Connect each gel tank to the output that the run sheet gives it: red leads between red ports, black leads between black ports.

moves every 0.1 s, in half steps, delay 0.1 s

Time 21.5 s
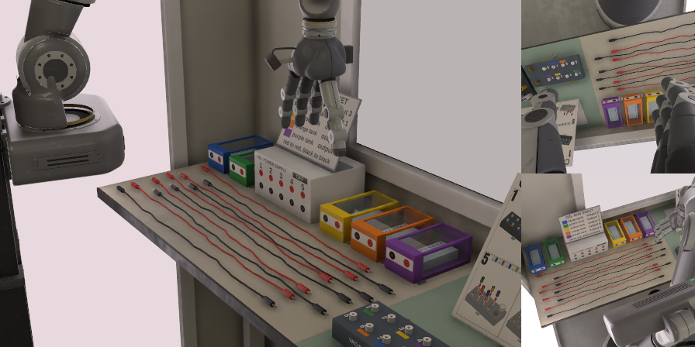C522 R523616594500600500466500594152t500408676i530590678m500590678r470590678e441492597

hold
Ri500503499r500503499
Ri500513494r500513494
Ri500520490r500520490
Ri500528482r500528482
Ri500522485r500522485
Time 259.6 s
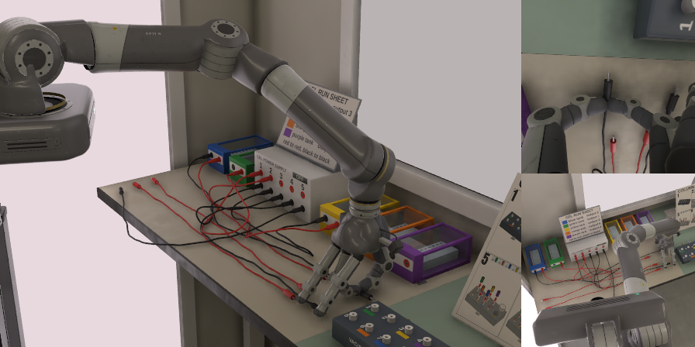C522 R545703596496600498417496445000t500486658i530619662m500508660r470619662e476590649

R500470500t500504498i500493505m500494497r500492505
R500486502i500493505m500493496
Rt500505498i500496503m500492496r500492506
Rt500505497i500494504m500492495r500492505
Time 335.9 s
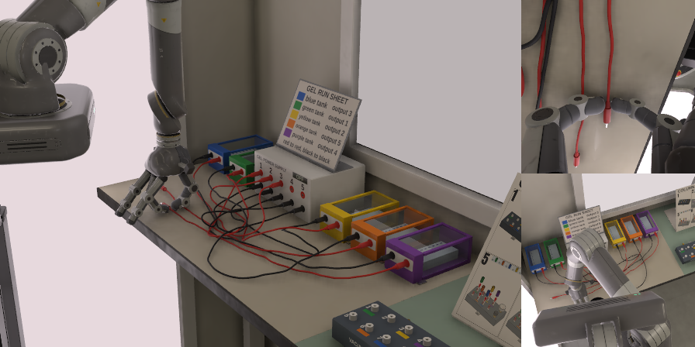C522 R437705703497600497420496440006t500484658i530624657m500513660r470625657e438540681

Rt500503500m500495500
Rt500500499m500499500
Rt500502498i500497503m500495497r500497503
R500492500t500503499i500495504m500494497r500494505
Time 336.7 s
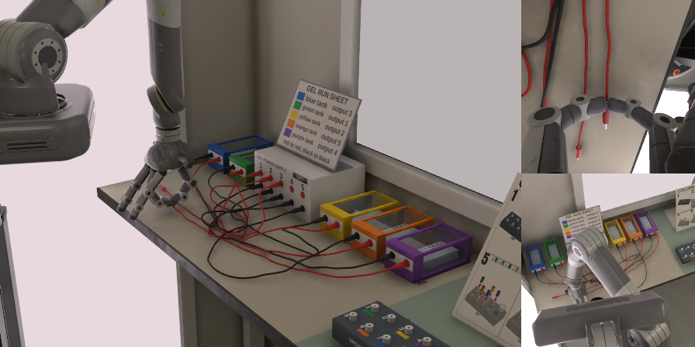C522 R437700703497600498420496440000t500486658i530619662m500508660r470618662e438536678

Rt500505498i500492505m500493496r500492505
Ri500492505m500492496r500492505
R500500500t500505497i500492505m500491495r500492505
Rt500506497i500493504r500492505
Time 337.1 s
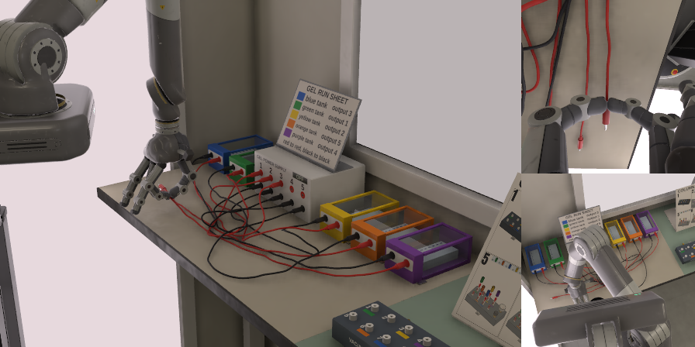C522 R437696703497600497420496440000t500487658i530609668m500508660r470608669e438533676

R504488499500504502500i500492504r500492505
R509466498498510501500i500493504r500494503e506476477
R520440494495522503500e511458455
R531416491494538507500i500495503m500490494r500498501e520446431
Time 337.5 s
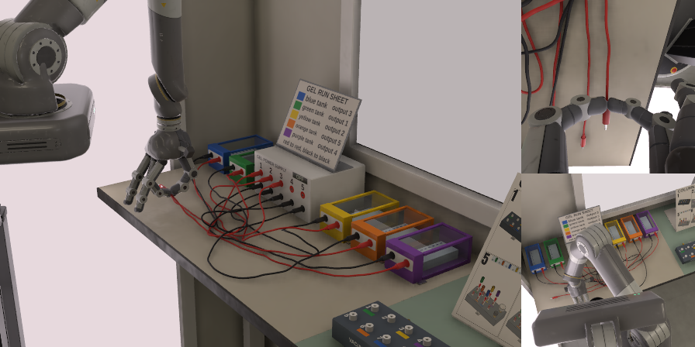C522 R438694703496600497419495442000t500487658i530602672m500508660r470600674e439530674

R549402485493548511500i500495502r500497501e526444416
R565398476491552512500
R581410472492554515500
R596428467494554515500
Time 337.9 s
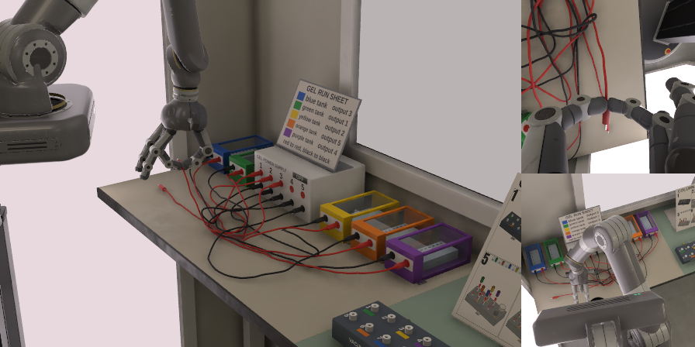C522 R448673700489599494404487473000t500487658i530595676m500508660r470596676e443518657

R610454462494554515500
R620482463497554514500
R619516464499554514500
R614544469499554514500
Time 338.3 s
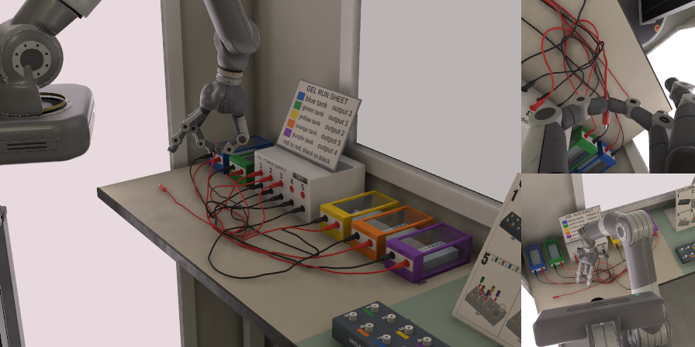C522 R467662693478597497403478509000t500487658i530594676m500508660r470595676e452518642

R603568475501554515500e570582482
R588584484503554513500
R570586490506552510500
R548574495506550508500
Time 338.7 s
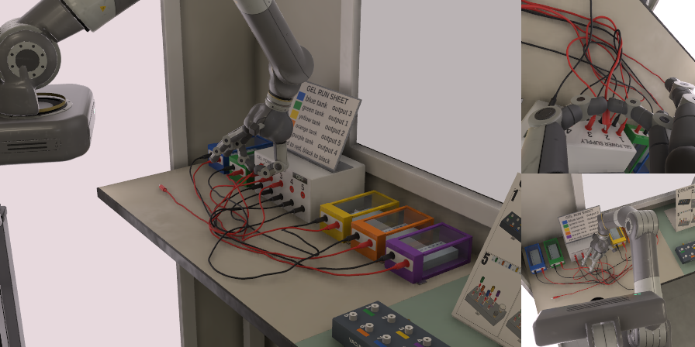C522 R493675687467594510421466551000t500487658i530594676m500508660r470595676e468535637

R531556501504542507500
R519540507505528503500
R509524506504516501500
R503508503
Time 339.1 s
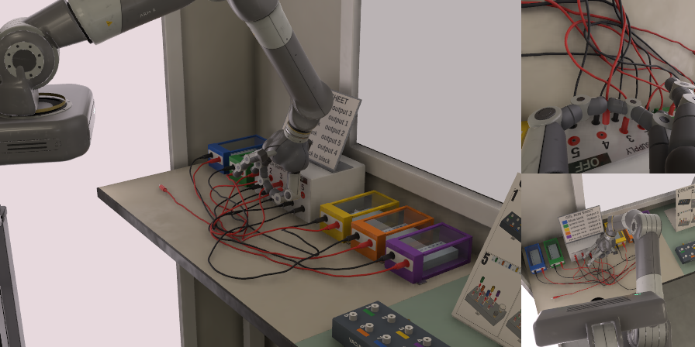C522 R501688688466591524442460571000t500487658i530594676m500508660r470595676e476549633

hold
hold
hold
R503500503
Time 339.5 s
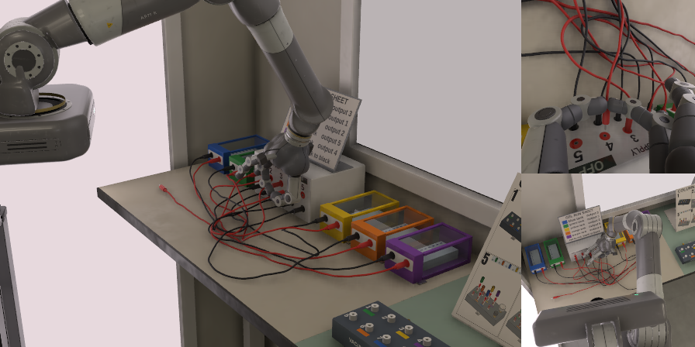C522 R502689688467591526444459572000t500487658i530594676m500508660r470595676e476549632

R509500506
R511500507
R509500504
R507500504503500497500
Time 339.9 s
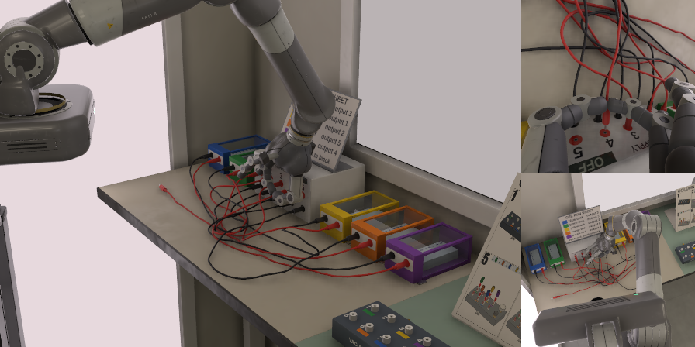C522 R503689689467591526444459572000t500487658i530594676m500508660r470595676e476550633

R507500506504502493500
R505498505506502493500
R503494505506502493500
hold
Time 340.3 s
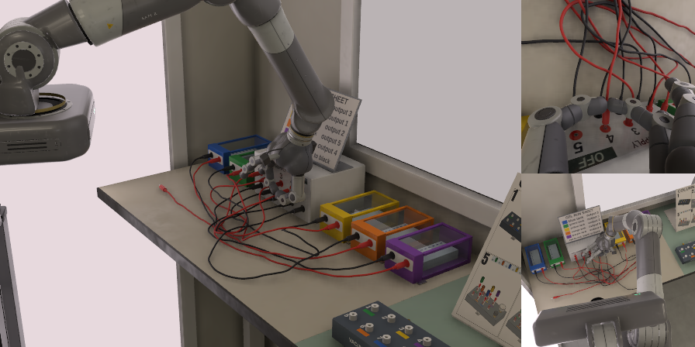C522 R504689690470591528444459572000t500487658i530594676m500508660r470595676e476550631

hold
R502498500
hold
hold
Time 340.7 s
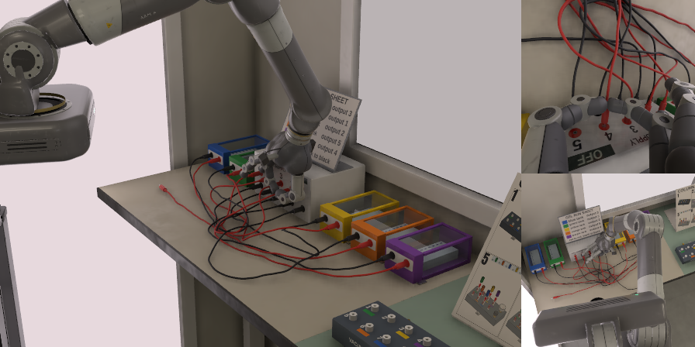C522 R505689691472591530443460572000t500487658i530594676m500508660r470595676e476549631

hold
R502500500502500499500t500507496m500489494
R503498503506502493500m500489493
R507496504509504488500
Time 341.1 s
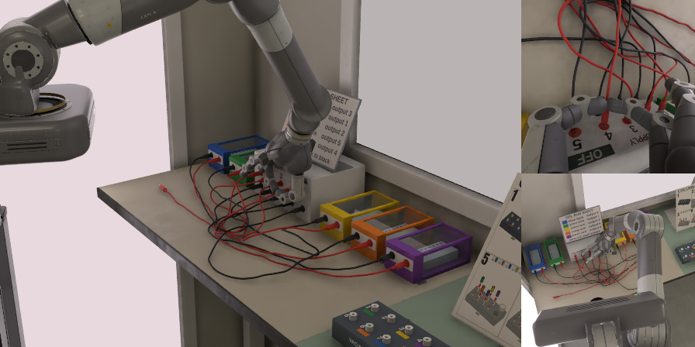C522 R505689691473591530443459571000t500487658i530594676m500508660r470595676e476549630

R511496507511504488500
R513496507509504490500
R513496507506502493500
R516496510
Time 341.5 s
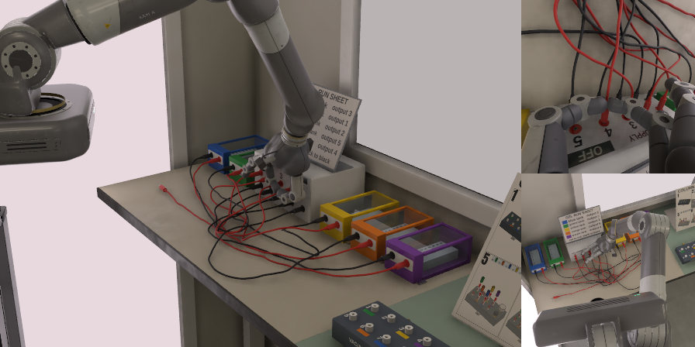C522 R506689691480591536442459571000t500486659i530594676m500508660r470595676e476547625

R520496513
R520496513
R522494513501500496500
hold
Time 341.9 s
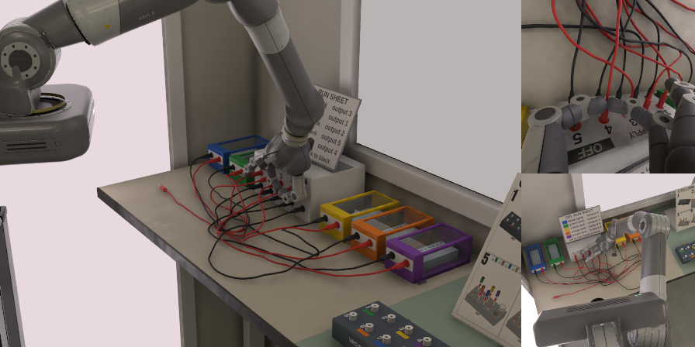C522 R507689692481591537442459570000t500486659i530594676m500508660r470595676e477548625

R516496510
R513496507
R509496504
R506496501
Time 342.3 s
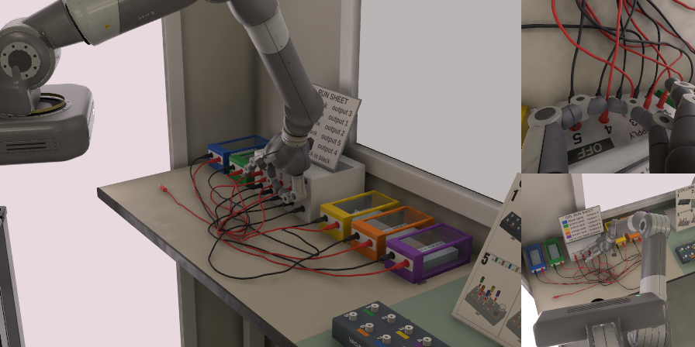C522 R507689692481591537442459571000t500486659i530594676m500508660r470595676e477547625

R504496501
R502498500
R504498499
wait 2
R502498499i500502499m500489493r500502499
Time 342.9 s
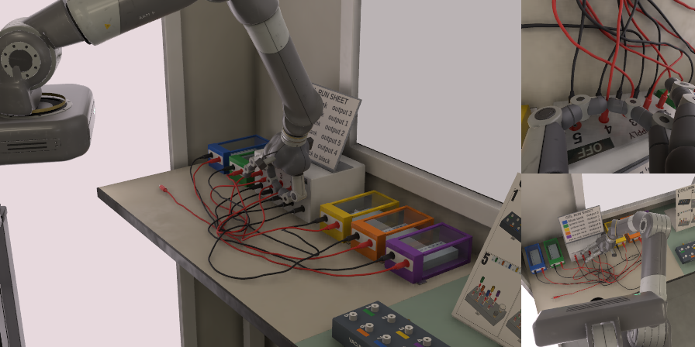C522 R507689692482591538442459570000t500486659i530594676m500508660r470595676e477547624

Rt500502497i500513494m500497497r500513493
R500498498t500496499i500519490m500506499r500520488
Rt500494499i500523486m500510500r500524484
R499498496t500494500i500518487m500511501r500519487
R497498497t500494500i500513490m500506501r500512491
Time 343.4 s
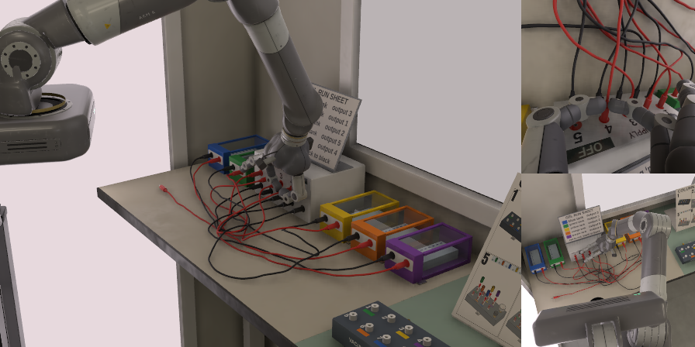C522 R507688692482591538441460570005t500484658i530612667m500512659r470612666e476546624

R496500499t500498500
R496498499
R498482500r500503497
R498466501
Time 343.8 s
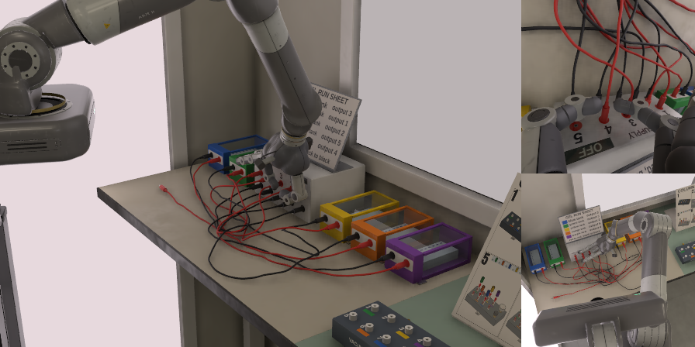C522 R506688691482591538441460570015t500480658i530625657m500518660r470622660e476546624

R486466507498492500500
R471474518494480499500e482474533
R447480535491462496500e476474558
R423484548488446491500e468472575
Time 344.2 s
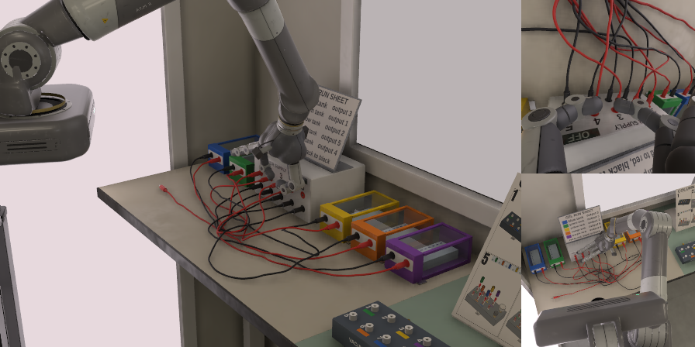C522 R503681693481592535436461567015t500480658i530625657m500518660r470623659e473540626

R403492555488440489500e459474585
R393498561488438489500
R391504561489438487500r500503497
R391506563491438486500
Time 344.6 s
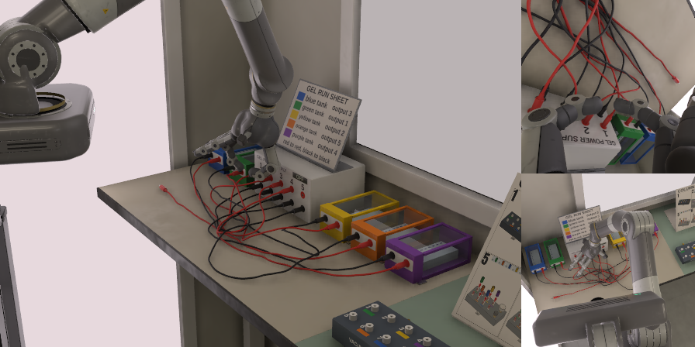C522 R483680704476596517411472535015t500480658i530625657m500518660r470623659e465535644

R389510562493438484500
R389510562494438482500
R389512560496440483500
R392514559500442484500
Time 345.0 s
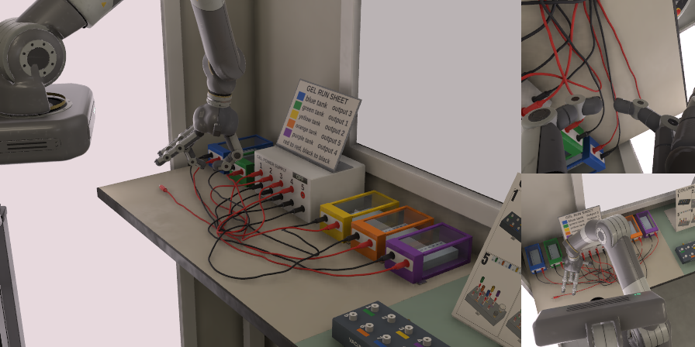C522 R459682718484599502402484490015t500480658i530625657m500518660r470622659e451532664

R399512554501450486500e417500571
R408510548500460490500
R432506537501476494500
R455504524
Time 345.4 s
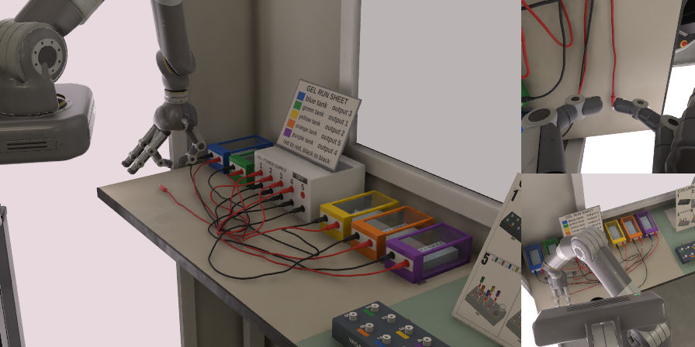C522 R437685730495600498412494453015t500480658i530625657m500518660r470622659e434532679

R479500509
R493500503500500500500
hold
hold
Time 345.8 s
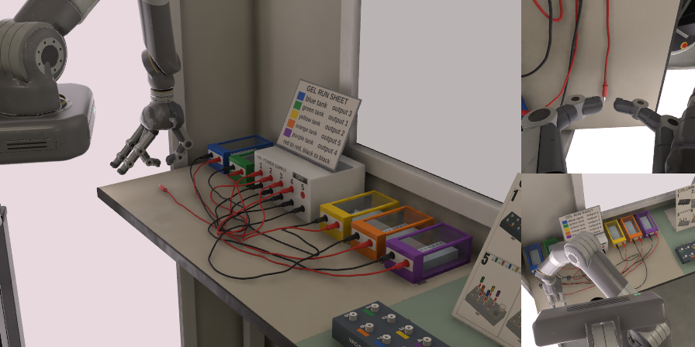C522 R430685733496600498413496450015t500480658i530625657m500518660r470622659e429532682

R502514499
R502530499
R502542499
R502546499
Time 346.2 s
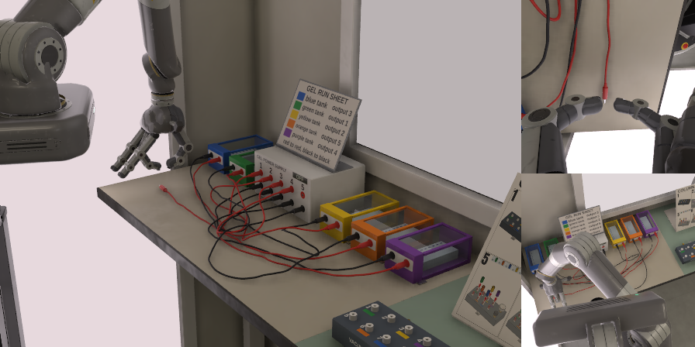C522 R431688733496600498413495450015t500480658i530625657m500518660r470622659e430535683

R502544499
R500540500
R500534500
R500530500
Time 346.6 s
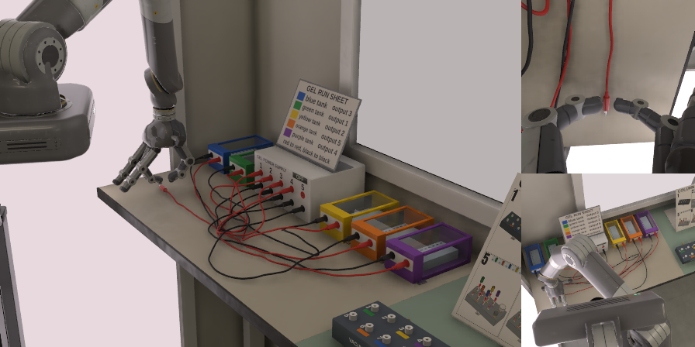C522 R431698733496600497413495450015t500480658i530625657m500518660r470622659e431543687

R500528498
R500524500
R500514500
hold
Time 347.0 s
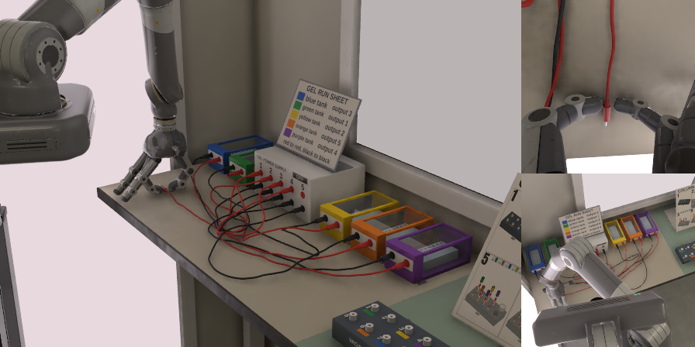C522 R431705733496600498413495450015t500480658i530625657m500518660r470622659e432548689

hold
Rt500504501m500496500r500502498
Rm500495500
Rm500495500
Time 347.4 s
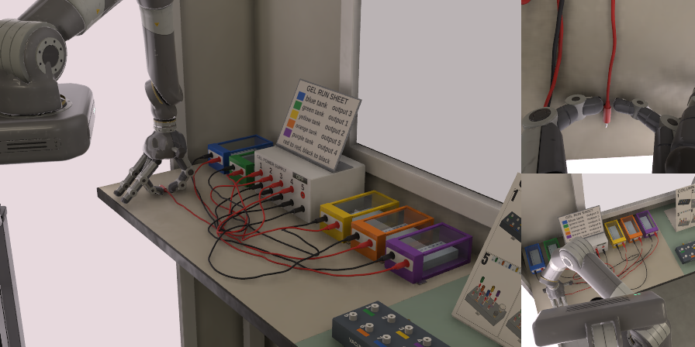C522 R431705733496600498413496450012t500481658i530625657m500517660r470622660e432548689

Rt500504500m500495500r500503497
Rt500504500m500495500
Rm500495500
Rt500501500m500498500
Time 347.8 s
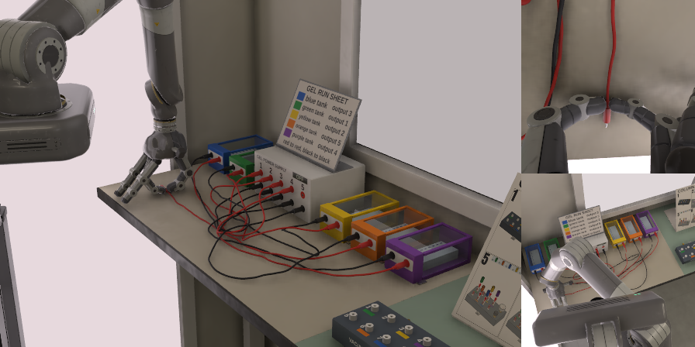C522 R431705733496600498413496450002t500486658i530625657m500511661r470621660e432548689

Rt500500499i500499501m500497498r500503497
R500498500t500503498i500496503m500494496r500500499
R500484500i500495505m500494497r500499501
R500466500i500495504r500499501
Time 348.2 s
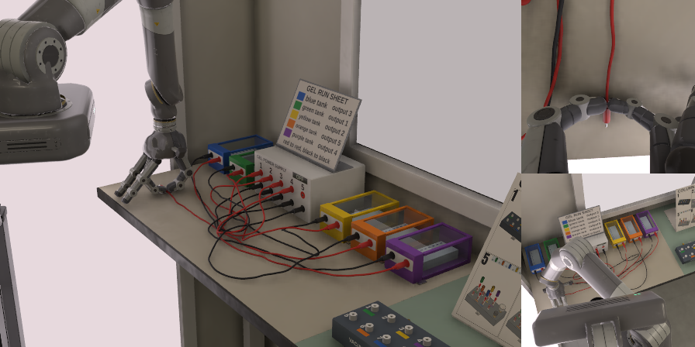C522 R431704733496600498413495450000t500486657i530622659m500509659r470618662e432548689

R500458500i500493506m500495498r500499500
R500462500t500503498i500492506m500494497r500498502
R500478500t500504498i500493505r500497502
Rt500505498m500493496r500492505
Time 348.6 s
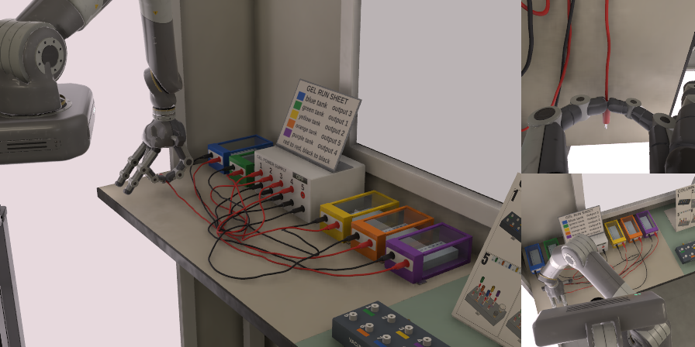C522 R431696733496600498413496450000t500486657i530614666m500508660r470616664e432542686

Ri500494504m500492496
Rt500506497i500492505m500491495r500492505
R500496500i500492505r500492505
R505478497500504500500i500493504r500492505e496482493
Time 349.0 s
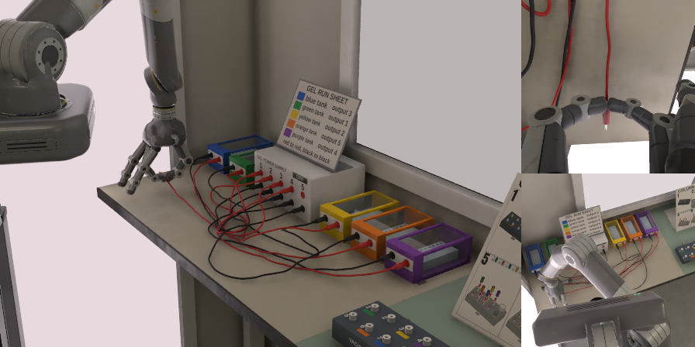C522 R431696733496600498413496450000t500487658i530607670m500508660r470608669e432541686

R510454492498510501500i500494503r500492505e498466481
R518426484497518503500e507446461
R528406476497524505500i500495502r500496502e513434445
R539396466494530509500i500495502
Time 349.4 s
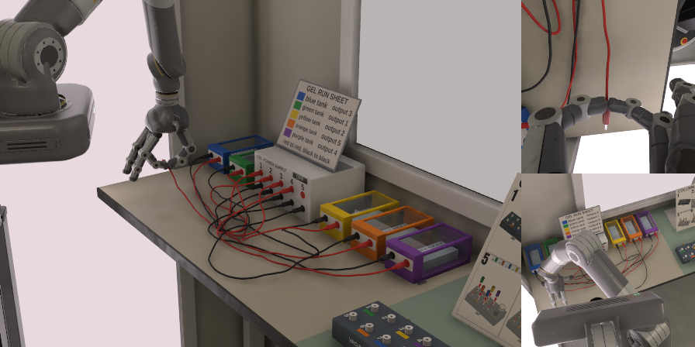C522 R433687731495600497410494457000t500487658i530600674m500508660r470600674e432533681

R547394460494534509500
R557400450494538509500i500497501r500498500
R563410441493538511500
R572424431495538513500m500490494r500497501
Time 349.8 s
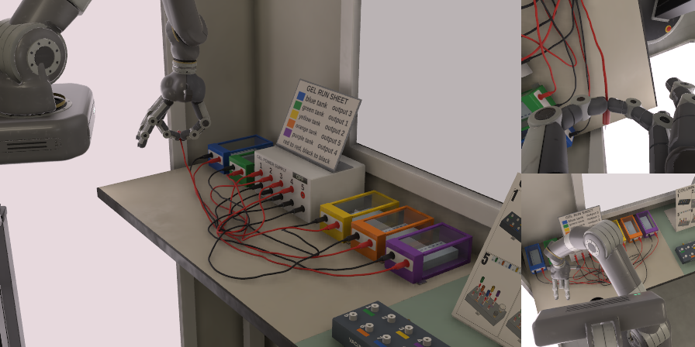C522 R445661721488599496402487485000t500487658i530595676m500508660r470596676e435518665

R581440425495538511500
R589460418495538511500e524482440
R594478417497536512500e531496448
R597500420499536512500
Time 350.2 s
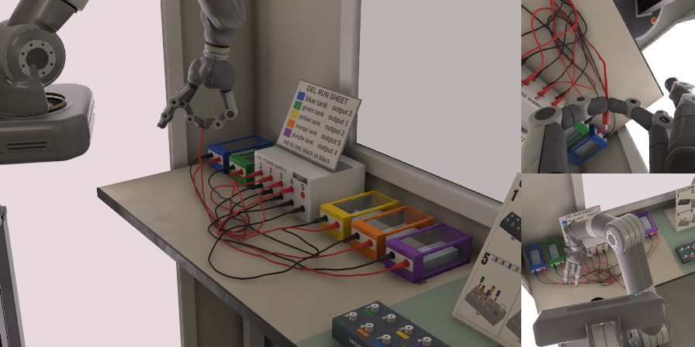C522 R463650704478598499403479513000t500487658i530595676m500508660r470594676e440511649

R597522420500536510500
R594544426500536510500
R591558437500536510500
R587574446500538508500
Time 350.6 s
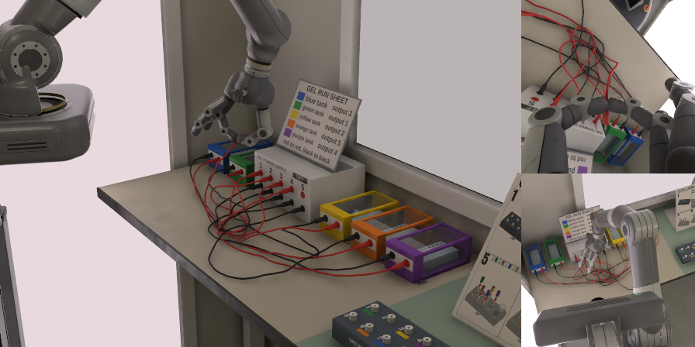C522 R484656688470595506413471539000t500487658i530595676m500508660r470594676e452516639

R580586455502536509500
R570594465504536507500
R562596473504536507500e558586479
R547584484505532505500e545576484
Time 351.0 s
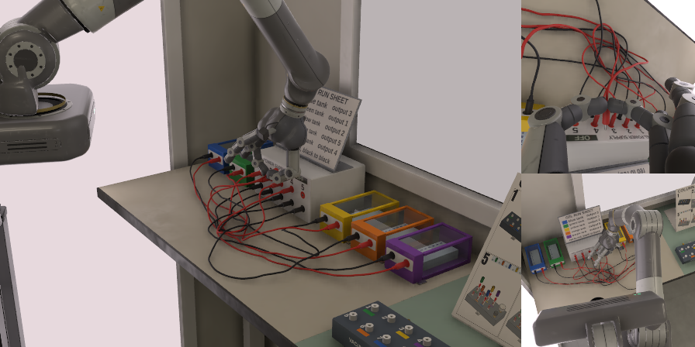C522 R500675679466593516430464561000t500487658i530595676m500508660r470594676e468533634

R534568496505528503500e532560485
R522546503504520501500
R515530506502512500500
R507514506
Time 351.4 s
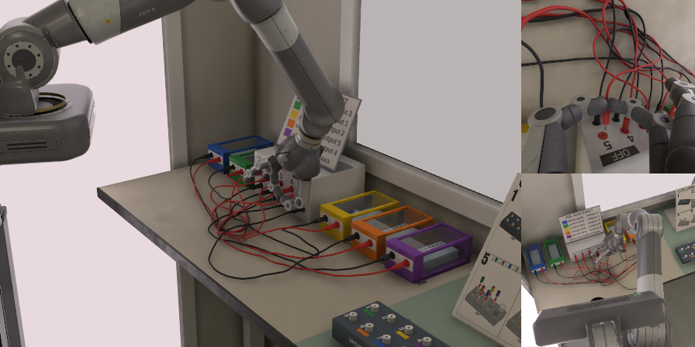C522 R508688678466591525444459572000t500487658i530595676m500508660r470594676e476548631

hold
hold
hold
hold
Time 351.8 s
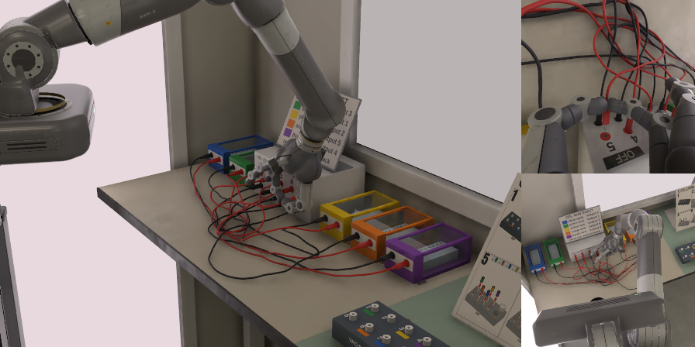C522 R508689678467591526444459572000t500487658i530595676m500508660r470594676e476550631

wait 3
R503498505
R508498508
R510500509
R509500506
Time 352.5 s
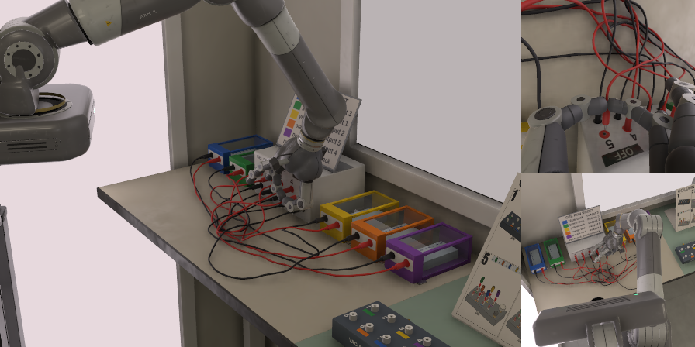C522 R509689679467591526444459572000t500487658i530595676m500508660r470594676e476550631

R507500504503502497500
R505500503505502495500
R505498503506502493500
R505494505506502493500
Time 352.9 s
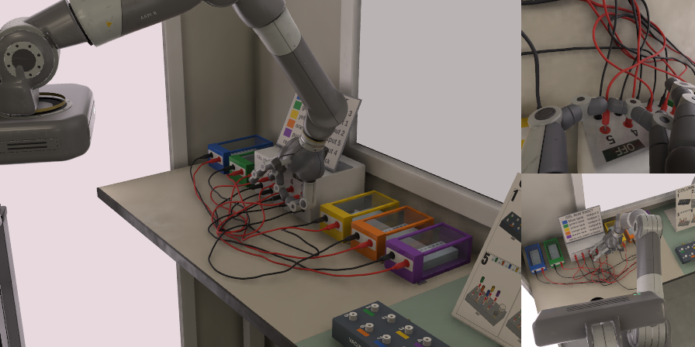C522 R510689680468591527444459572000t500487658i530595676m500508660r470594676e477551631

R501494502503502495500
R502496500
hold
R502500500
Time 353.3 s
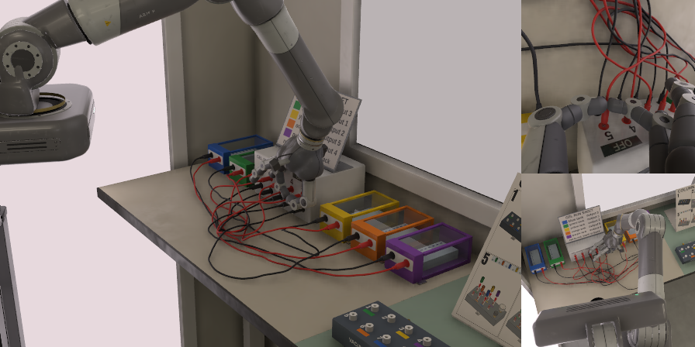C522 R511689681472591530444459572000t500487658i530595676m500508660r470594676e476549629

R502500500500500498500t500507496m500489494
R505498503506502493500
R509496504511504488500
R509496504511504488500t500508495m500488493
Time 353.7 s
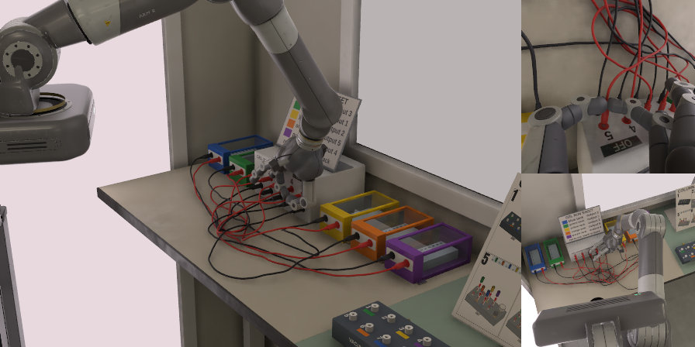C522 R511689681474591531443459572000t500487658i530595676m500508660r470594676e476548628

R511496507509504490500
R512496509506502493500
R516496510
R516496510
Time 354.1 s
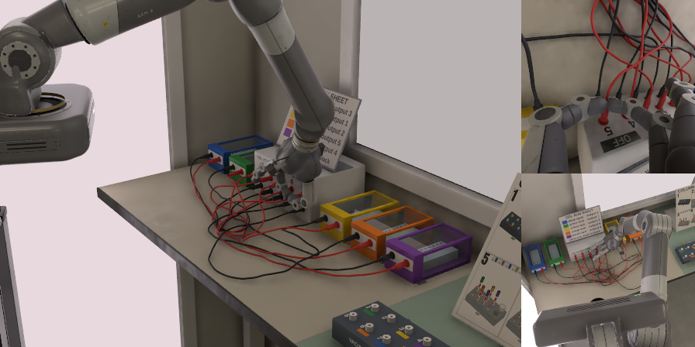C522 R512689682481591537442459571000t500486659i530595676m500508660r470594676e477547623

R516496512
R519496515501500496500
hold
R516496512
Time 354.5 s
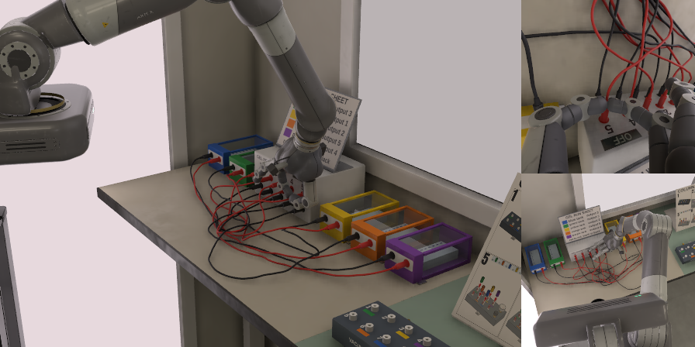C522 R513689683481591538443459571000t500486659i530595676m500508660r470594676e477547623

R513496507
R509496504
R505498503
R502498500
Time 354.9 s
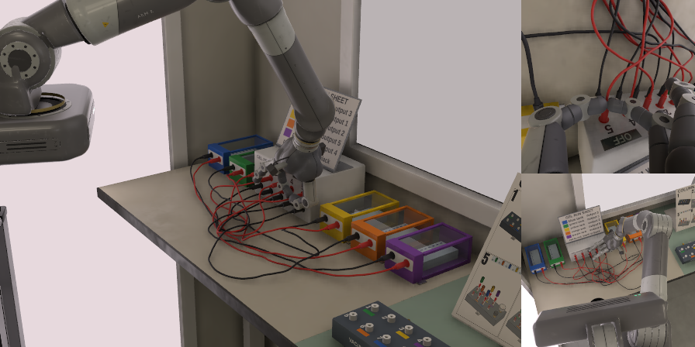C522 R513689683482591538442459571000t500486659i530595676m500508660r470594676e477547623

hold
R504498501
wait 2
R502498499t500508495i500502499m500489493r500503499
Rt500503497i500512494m500497496r500513493
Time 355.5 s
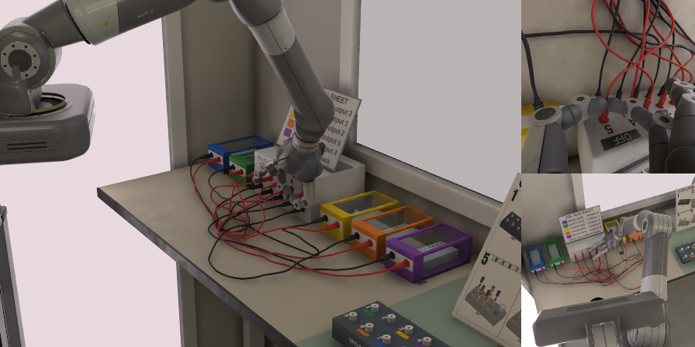C522 R513689683482591538442459571000t500486659i530595676m500508660r470594676e477547623

R500498498t500496499i500519490m500506499r500521488
Rt500494500i500523486m500510500
R499498498t500493500i500519487m500510501r500516489
R496498499t500494500i500513490m500506501r500513490
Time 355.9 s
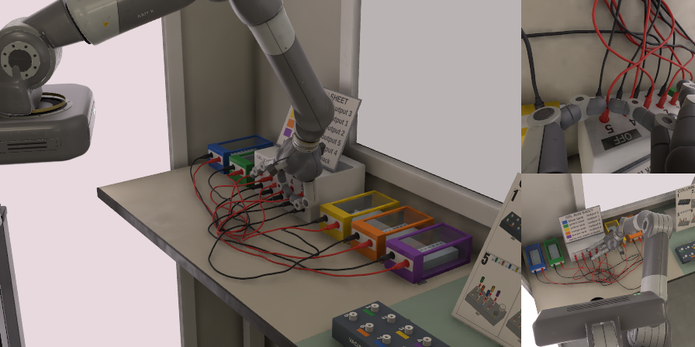C522 R513688682482591538442459570004t500484658i530612667m500512659r470612667e477546622

R494500499t500497500
R496498499t500499500
R498480500496500499500t500501500
R498462500491498496500t500501500
